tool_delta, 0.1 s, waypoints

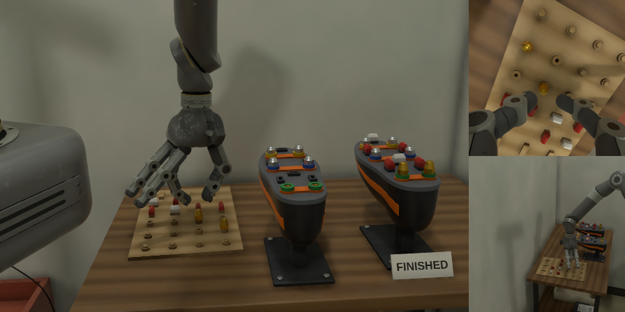R -89 352 882, -5 100 -3, -89 -6 -46, 23, tips 0 -25 176, 30 124 157, 0 22 178, -30 125 157. Base. Camera 427, -1 30 95, 100 3 0

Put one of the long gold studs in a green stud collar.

R499499502500500502499t500500500i500499501m500500500r500500500 B500500500
